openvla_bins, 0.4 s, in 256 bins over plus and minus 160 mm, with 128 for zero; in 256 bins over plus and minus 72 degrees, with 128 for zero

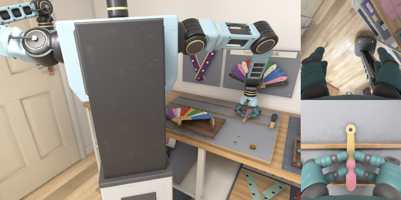R 527 98 1046, 5 92 39, -80 -19 56, 7, tips 19 -11 109, 19 12 109, -19 14 109, -19 -14 109. L -440 -181 874, 5 92 39, 99 -11 13, 112, tips 19 66 131, 19 -66 131, -19 -66 131, -19 66 131. Base. Camera 1322, -5 -92 -40

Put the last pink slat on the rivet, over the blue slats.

120 113 120 129 132 130 0 128 129 128 128 127 129 128 127 128 128 129 128 128 128 128 128 128 128 255 128 128 128 128 128 128 128 128 128 128 128 128 128 128 128
